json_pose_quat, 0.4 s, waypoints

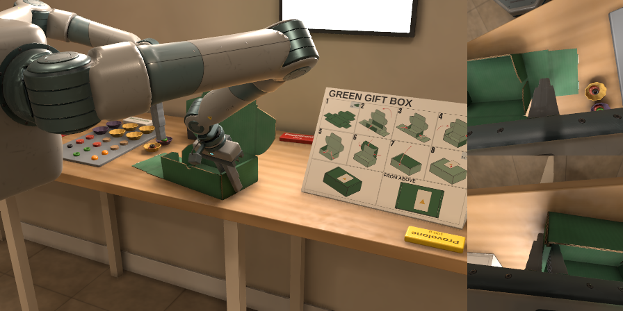R 633 -95 24, 45 0 -89, 0 100 0, 9. L 640 207 106, 1 -10 -100, -1 99 -10, 0. Base. Camera -347 -951 633, 70 61 -37, 65 -76 -3
{"right": {"position": [0.633, -0.095, 0.024], "rotation": [0.232, -0.002, 0.973, 0.000], "gripper": 0.009}, "left": {"position": [0.640, 0.207, 0.106], "rotation": [0.003, -0.006, 0.999, -0.050], "gripper": 0.000}, "base": [0.000, 0.000, 0.000]}

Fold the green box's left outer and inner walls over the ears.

{"right": {"position": [0.633, -0.095, 0.023], "rotation": [0.230, -0.002, 0.973, 0.002], "gripper": 0.007}, "left": {"position": [0.635, 0.307, 0.047], "rotation": [0.001, -0.006, 1.000, -0.003]}}
